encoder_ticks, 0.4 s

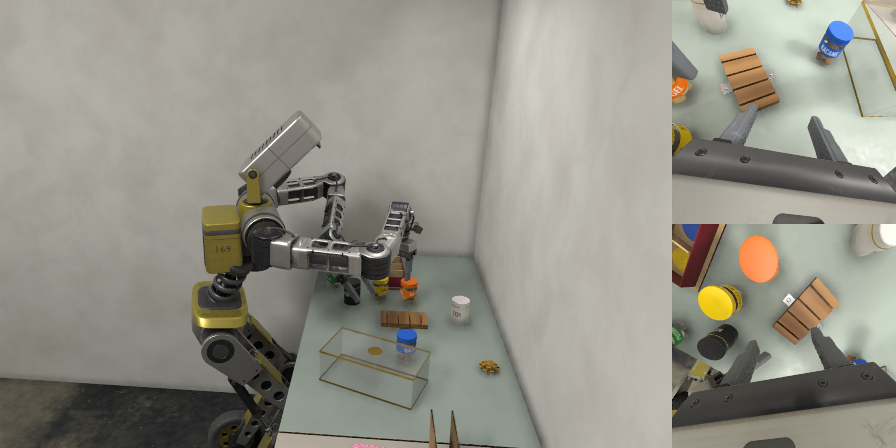R joints 88 31 -80 92 88 -99 25, 471 -116 153, 1 0 -100, 60 -80 0, 72. L joints 95 9 -111 119 36 -52 -99, 363 -130 95, 42 -58 -70, -81 -59 0, 72. Torso joints 318. Base. Camera -121 -1676 938, 23 91 -35, 97 -23 2
3049,2396,1142,3100,3052,920,2330,72,3133,2153,786,3399,2459,1459,919,72,318,0,0,2048

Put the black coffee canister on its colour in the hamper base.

3036,2507,1147,3116,3048,923,2233,72,3252,2216,857,3340,3044,1334,536,72,317,0,0,2048
